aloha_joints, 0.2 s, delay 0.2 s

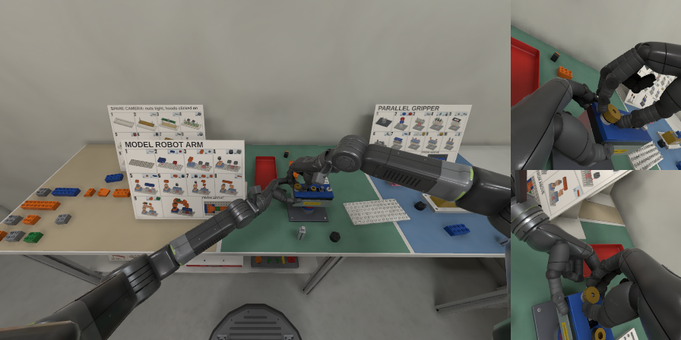R joints 79 51 -89 107 73 -49 13, 478 -147 989, 0 -1 -100, 70 72 0, 19, tips 16 28 125, 24 61 125, 6 62 124, -10 40 65, -21 39 59. L joints 31 14 -59 86 26 -12 90, 477 -148 953, 0 -98 -21, -100 0 0, 53, tips 15 -12 124, 24 -80 125, 6 -80 125, -10 -43 56, -22 -42 51. Torso joints 376. Base. Head 0 45. Camera 75 -2 1470, 71 0 -71, 0 -100 0
[0.544, 0.245, -1.021, 1.504, 0.460, -0.207, 1.563, 0.55, 0.015, -0.012, 0.124, 0.024, -0.080, 0.125, 0.006, -0.080, 0.125, -0.010, -0.043, 0.056, -0.022, -0.042, 0.051, 1.378, 0.896, -1.545, 1.859, 1.278, -0.854, 0.223, 0.20, 0.016, 0.028, 0.125, 0.024, 0.061, 0.125, 0.006, 0.062, 0.124, -0.010, 0.040, 0.065, -0.021, 0.039, 0.059, 0.376, 0.000, 0.000, 0.000, 0.001, 0.784]

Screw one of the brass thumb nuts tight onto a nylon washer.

[0.545, 0.245, -1.020, 1.507, 0.460, -0.211, 1.563, 0.40, 0.016, -0.027, 0.123, 0.023, -0.070, 0.124, 0.006, -0.074, 0.124, -0.010, -0.042, 0.056, -0.021, -0.042, 0.051, 1.299, 0.834, -1.466, 1.991, 0.823, -1.188, 1.033, 0.02, 0.015, 0.044, 0.120, 0.023, 0.054, 0.123, 0.006, 0.057, 0.123, -0.010, 0.040, 0.060, -0.020, 0.039, 0.056, 0.374, 0.000, 0.000, 0.000, 0.000, 0.784]
